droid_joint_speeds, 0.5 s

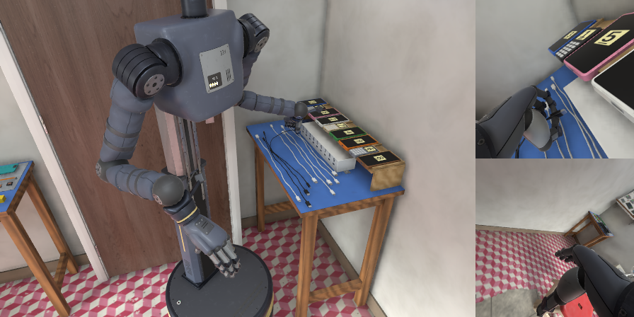R joints -28 13 17 131 29 -71 -14, 340 -300 179, 0 0 -100, 99 17 0, 96, tips 15 -12 123, 21 106 124, 4 106 125, -13 107 122, -28 104 102. L joints -33 12 42 91 -15 -79 108, 43 620 42, -4 15 -99, 75 -65 -13, 0, tips 18 -36 106, 21 -53 107, 7 -45 62, -10 -43 56, -22 -42 51. Torso joints 897. Base. Camera 752 -673 830, -55 64 -54, 78 62 -5

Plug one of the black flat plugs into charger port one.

[0.00, 0.00, 0.00, -0.01, 0.00, 0.01, 0.00, 0.00, 0.000, 0.000, 0.000, 0.000, 0.000, 0.000, 0.000, 0.000, 0.000, 0.000, 0.000, 0.000, 0.000, 0.000, 0.000, -0.19, 0.05, -0.06, -0.02, 0.55, 0.42, -0.32, 1.00, -0.001, 0.005, 0.002, -0.002, -0.004, 0.002, 0.000, 0.000, 0.000, 0.000, 0.000, 0.000, 0.000, 0.000, 0.000, 0.002, 0.000, 0.000, 0.000]
